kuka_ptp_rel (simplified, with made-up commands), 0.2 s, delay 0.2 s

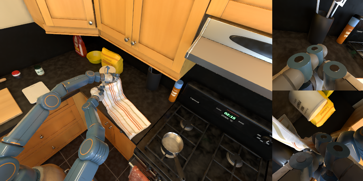R joints -17 81 37 66 11 -36 -103, 654 311 1140, 81 56 -14, -27 59 76, 0, tips 0 5 110, 24 0 115, -21 -7 110. L joints 25 68 22 34 -144 -29 -153, 818 312 1143, 88 -36 -32, -24 -90 35, 0, tips 0 -2 112, 21 5 112, -23 -2 116. Torso joints 274. Camera 296 -293 1870, 53 41 -74, 67 -74 8

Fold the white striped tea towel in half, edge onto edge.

R: PTP_REL {A1 4.39, A2 -1.39, A3 2.36, A4 5.35, A5 -1.43, A6 -1.55, A7 3.99}
L: PTP_REL {A1 -1.35, A2 -0.37, A3 -0.35, A4 1.41, A5 -0.33, A6 -0.78, A7 -0.70}
